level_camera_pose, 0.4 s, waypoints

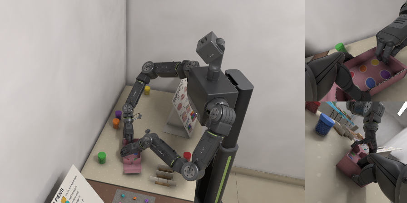R -58 1312 1360, 1 96 -26, 12 -26 -96, 3, tips 13 34 103, 20 49 105, 5 50 104, -8 37 47, -18 35 43. L -43 1296 1260, -3 94 34, 99 -1 11, 81, tips 14 15 98, 17 -99 98, 3 -98 99, -11 -100 96, -24 -99 77. Base. Camera 1335, 4 59 81, 100 -6 0
R486828590501596474512474404003t500500500i500500500m500500500r500500500l500500500 L489824565497594534599499511081t500500500i500500500m500500500r500500500l500500500 B500500500

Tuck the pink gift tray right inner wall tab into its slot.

R485827590503597474511474404011t500495500i501505500m500505500r500499500 L489824565498594534599498510081t500499501i501501500l500503501 B499500500
